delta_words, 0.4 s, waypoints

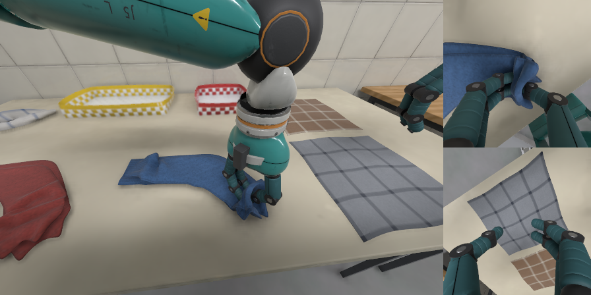R 345 121 204, 1 100 0, -94 1 33, 45, tips 0 -31 145, 12 31 147, -12 30 146. L 51 245 156, 2 100 -2, 71 -3 -71, 0, tips 0 7 143, 12 -9 144, -12 -9 145. Base. Head 0 40. Camera 1049, 0 64 77, 100 0 0

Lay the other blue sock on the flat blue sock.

R right 0 close 1t500500500i500500500m500500500 L left 5 up 21 away 3 tipnear 10 tipright 10 open 1t500486492i500511495m500512495 B500500500 E500500
